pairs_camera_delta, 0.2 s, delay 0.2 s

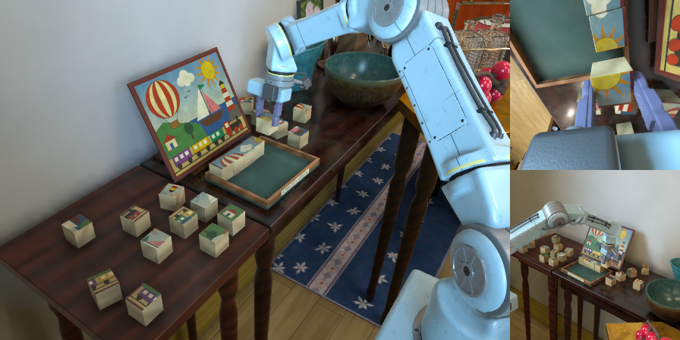R 45 -120 1063, -12 89 44, -80 -35 49, 38. Base. Camera 595, 1 -82 -57

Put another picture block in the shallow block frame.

position x=+2 y=+18 z=+15 rotation rx=+0.0 ry=+0.4 rz=+0.3 grip=-10 | base forward=+0 left=+0 turn_left=+0.0
